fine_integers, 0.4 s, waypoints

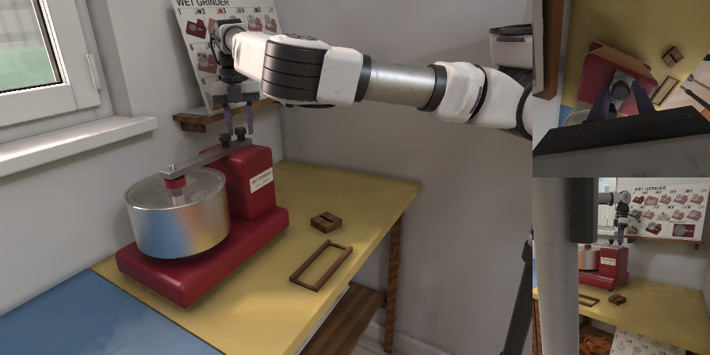R 792 -173 271, 0 0 -100, -96 -28 0, 40. Base. Camera 447 638 498, 31 -87 -38, -95 -30 -8
79231,-17272,27064,-25158,18793,21,3952,0,0,0

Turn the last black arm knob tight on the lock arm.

79249,-17268,27103,-30750,6426,-99,3951,6,-3,-1
